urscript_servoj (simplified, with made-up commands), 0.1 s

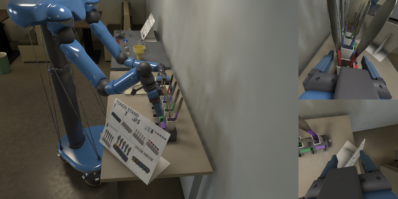R joints 23 43 91 0 -109 -37, 653 -458 331, 38 -17 -91, 20 -95 26, 71. L joints -5 30 59 72 -72 -83, 660 -36 181, 22 -93 -30, -97 -24 3, 88. Torso joints 717. Base. Camera 699 -1289 992, -9 81 -58, 99 14 4
right: servoj([0.3988, 0.7505, 1.5829, -0.0035, -1.9024, -0.6524])
right: rq_move(62)
left: servoj([-0.0846, 0.5293, 1.0338, 1.2581, -1.2631, -1.4448])
left: rq_move(16)
set_torso([0.717])
set_base([0.000, 0.000, 0.0000])

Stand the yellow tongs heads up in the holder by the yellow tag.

right: servoj([0.3987, 0.7494, 1.5856, -0.0036, -1.9037, -0.6523])
left: servoj([-0.0751, 0.5216, 1.0515, 1.2565, -1.2750, -1.4387])
set_base([0.000, 0.000, -0.0003])
